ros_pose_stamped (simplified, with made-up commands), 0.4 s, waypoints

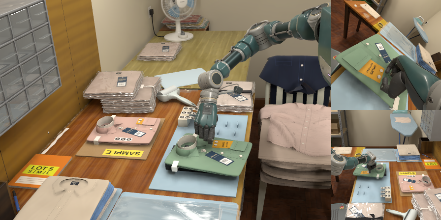R 443 -115 52, 1 0 -100, 17 99 1, 4, tips 18 33 106, 19 60 108, 7 44 74, -10 40 66, -21 39 59. Base. Camera 464 1166 796, 9 -90 -43, -100 -7 -7
pose: {position: {x: 0.4432, y: -0.1153, z: 0.0517}, orientation: {x: 0.086, y: 0.996, z: 0.002, w: 0.003}}
gripper: {position: 0.0043}
thumb: {thumb_x: 0.0176, thumb_y: 0.0328, thumb_z: 0.1060}
index: {index_x: 0.0185, index_y: 0.0604, index_z: 0.1075}
middle: {middle_x: 0.0067, middle_y: 0.0438, middle_z: 0.0737}
ring: {ring_x: -0.0097, ring_y: 0.0399, ring_z: 0.0660}
little: {little_x: -0.0214, little_y: 0.0390, little_z: 0.0593}
base: {forward: 0.0000, left: 0.0000, turn_left: 0.000}

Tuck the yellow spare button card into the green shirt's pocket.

pose: {position: {x: 0.4395, y: -0.1130, z: 0.0552}, orientation: {x: 0.090, y: 0.996, z: 0.002, w: 0.009}}
gripper: {position: 0.0054}
thumb: {thumb_x: 0.0176, thumb_y: 0.0307, thumb_z: 0.1061}
index: {index_x: 0.0180, index_y: 0.0629, index_z: 0.1076}
middle: {middle_x: 0.0066, middle_y: 0.0439, middle_z: 0.0742}
ring: {ring_x: -0.0097, ring_y: 0.0400, ring_z: 0.0662}
little: {little_x: -0.0213, little_y: 0.0390, little_z: 0.0598}
